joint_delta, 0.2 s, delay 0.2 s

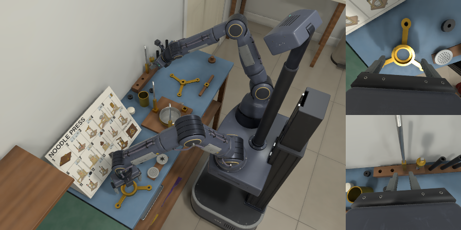R joints -20 37 -9 90 -53 24 50, 647 -127 924, 65 0 -76, 0 -100 0, 30. L joints 24 24 -17 89 -10 56 -64, 400 506 850, 0 0 -100, -49 -87 0, 100. Torso joints 428. Base. Camera -28 857 2077, 29 -51 -81, -87 -48 -1

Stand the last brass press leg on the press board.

R523516517466516507468500
